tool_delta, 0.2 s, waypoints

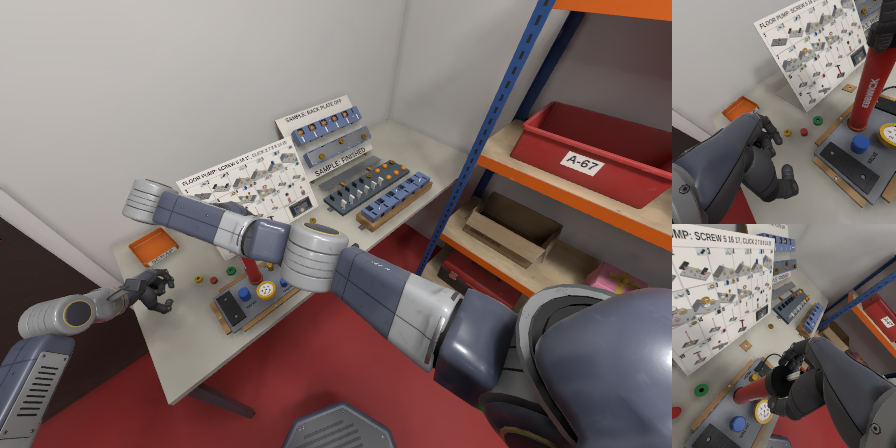R -259 500 415, 0 100 0, 62 0 79, 49, tips 15 14 125, 24 79 125, 6 79 125, -10 40 66, -21 39 59. L -423 606 300, 32 94 11, 34 0 -94, 19, tips 17 -23 106, 17 -71 108, 6 -43 74, -10 -40 66, -21 -39 60. Base. Camera 1498, 0 74 67, 100 0 0

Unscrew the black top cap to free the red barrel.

R500499500500500500490t500505500i500495500m500495500r500499499l500500500 L500500500501500498501t500501500i500499500m500500500r500500499l500500500 B500500500
